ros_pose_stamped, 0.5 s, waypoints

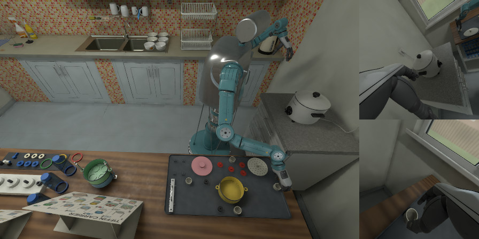R 492 -501 59, 14 10 -99, 61 -79 0, 31, tips 15 15 125, 15 78 125, 6 43 74. L 319 340 401, 0 0 -100, -88 48 0, 96, tips 15 12 123, 21 -106 124, 4 -106 125. Base. Camera 116 -1049 991, -28 61 -74, 91 42 0
right_pose: {position: {x: 0.4915, y: -0.5007, z: 0.0587}, orientation: {x: -0.943, y: -0.320, z: -0.082, w: 0.026}}
right_gripper: {position: 0.0307}
right_thumb: {thumb_x: 0.0148, thumb_y: 0.0150, thumb_z: 0.1246}
right_index: {index_x: 0.0151, index_y: 0.0780, index_z: 0.1252}
right_middle: {middle_x: 0.0063, middle_y: 0.0435, middle_z: 0.0744}
left_pose: {position: {x: 0.3193, y: 0.3402, z: 0.4015}, orientation: {x: 0.511, y: -0.860, z: -0.001, w: 0.000}}
left_gripper: {position: 0.0960}
left_thumb: {thumb_x: 0.0152, thumb_y: 0.0120, thumb_z: 0.1231}
left_index: {index_x: 0.0212, index_y: -0.1057, index_z: 0.1242}
left_middle: {middle_x: 0.0041, middle_y: -0.1062, middle_z: 0.1253}
base: {forward: 0.0000, left: 0.0000, turn_left: 0.000}

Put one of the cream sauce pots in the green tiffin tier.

right_pose: {position: {x: 0.4917, y: -0.5020, z: 0.0291}, orientation: {x: -0.943, y: -0.321, z: -0.082, w: 0.026}}
right_thumb: {thumb_x: 0.0149, thumb_y: 0.0146, thumb_z: 0.1247}
right_index: {index_x: 0.0152, index_y: 0.0783, index_z: 0.1252}
right_middle: {middle_x: 0.0063, middle_y: 0.0438, middle_z: 0.0748}
base: {forward: -0.0002, left: -0.0002, turn_left: 0.000}
